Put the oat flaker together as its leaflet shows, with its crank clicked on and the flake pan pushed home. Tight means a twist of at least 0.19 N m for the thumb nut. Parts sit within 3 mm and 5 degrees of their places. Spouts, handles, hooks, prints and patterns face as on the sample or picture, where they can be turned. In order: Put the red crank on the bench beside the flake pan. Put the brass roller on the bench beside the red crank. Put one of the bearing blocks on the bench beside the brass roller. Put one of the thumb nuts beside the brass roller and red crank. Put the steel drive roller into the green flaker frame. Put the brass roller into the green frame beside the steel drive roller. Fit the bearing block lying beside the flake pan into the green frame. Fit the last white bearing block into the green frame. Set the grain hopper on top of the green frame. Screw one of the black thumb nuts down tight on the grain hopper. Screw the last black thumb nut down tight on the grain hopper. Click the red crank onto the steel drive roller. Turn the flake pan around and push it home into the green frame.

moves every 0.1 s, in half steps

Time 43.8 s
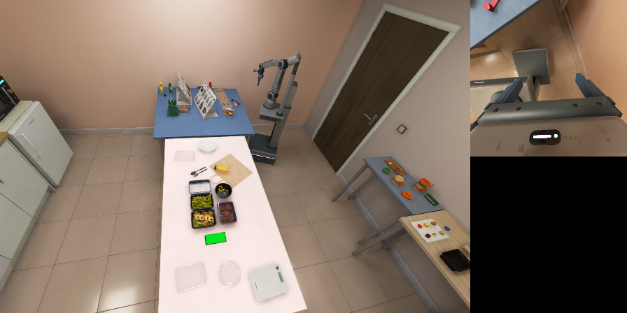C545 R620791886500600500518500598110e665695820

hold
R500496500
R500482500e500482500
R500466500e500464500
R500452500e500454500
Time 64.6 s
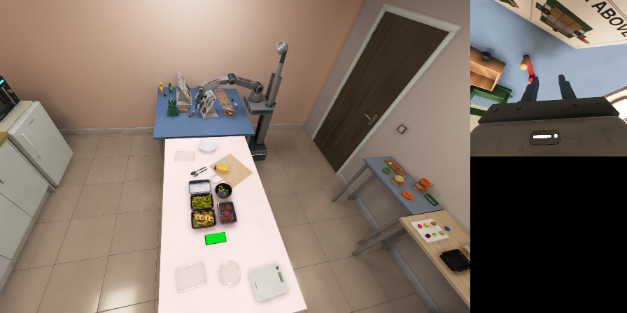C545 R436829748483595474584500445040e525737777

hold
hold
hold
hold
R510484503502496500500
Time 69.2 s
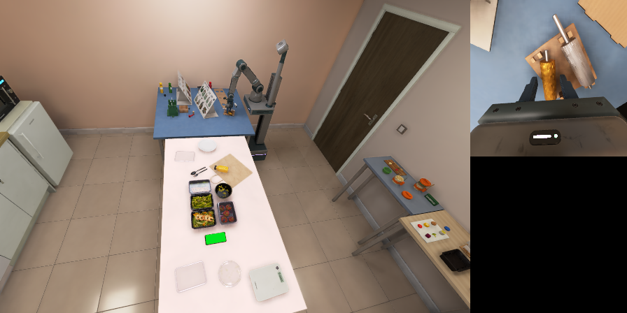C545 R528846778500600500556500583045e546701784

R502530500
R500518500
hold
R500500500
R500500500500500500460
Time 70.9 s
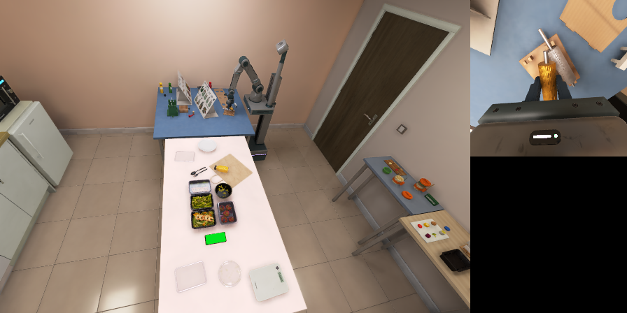C545 R529835788500600500556500583030e553693791

R510464588
R510470586
R509476576
R506482556
R504486534
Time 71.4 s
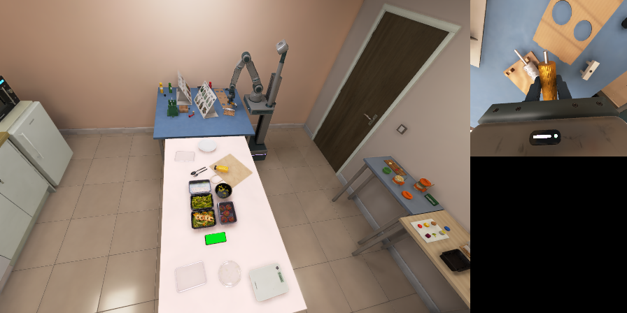C545 R531829807500600500556500583030e558687806

R503492516
hold
hold
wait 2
B501500500
B510500500
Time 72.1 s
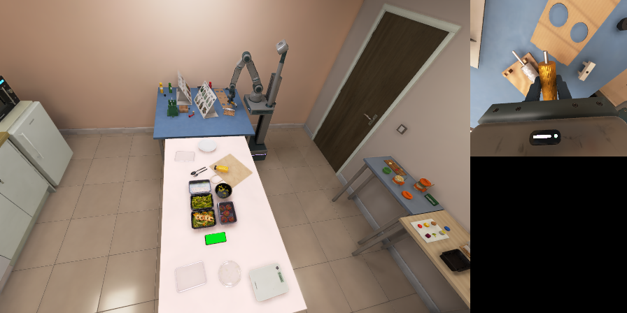C545 R531829808500600500556500583030e559686807

B525500500
B541500500
B548500500
B546500500
B533500500
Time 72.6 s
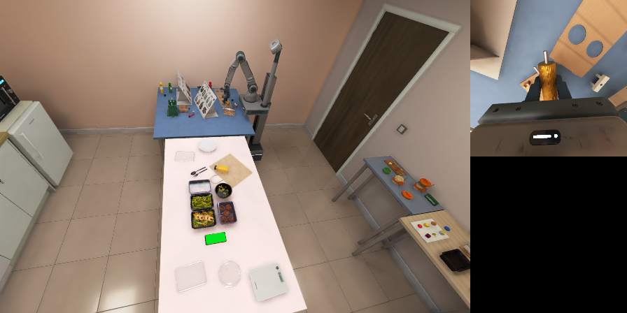C545 R513829804500600500556500583030e541686803

R502498502498500500500 B516500501
hold
hold
hold
hold
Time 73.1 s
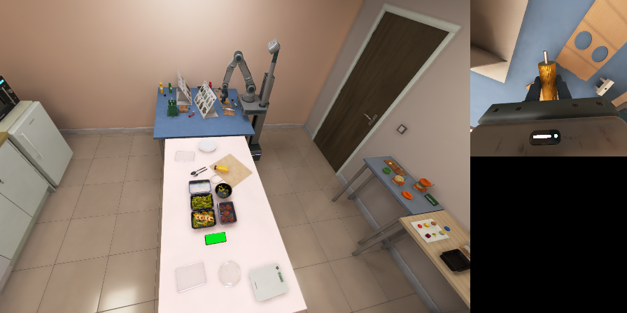C545 R509829803500600500556501583030e537686803

hold
hold
hold
R496482498
R492462497
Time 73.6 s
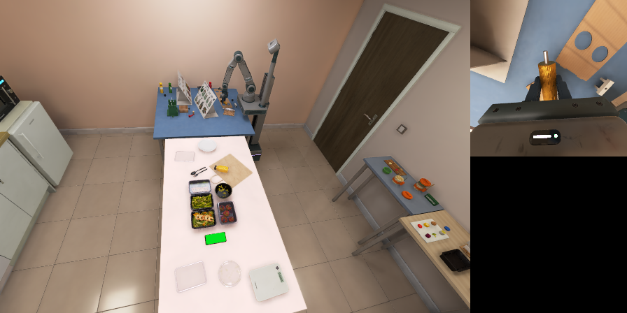C545 R509828803500600500556500583030e538686803

R483434493500502500500
R477414492500504500500
R473398490500504500500
R473392490500504500500
R469392490500504500500
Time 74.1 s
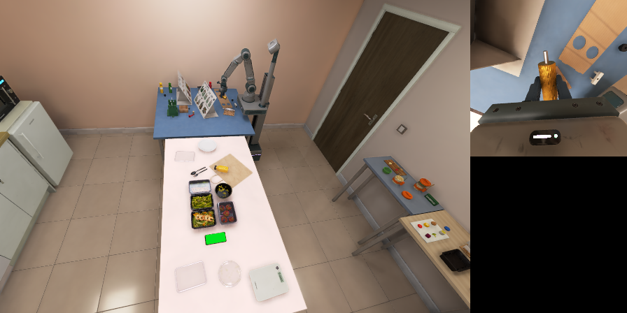C545 R504806801500600500558500581030e557677803

R463396486500504500500
R451402483500506500500
R438410478500506500500
R426422473500508500500
R416434468500510500500
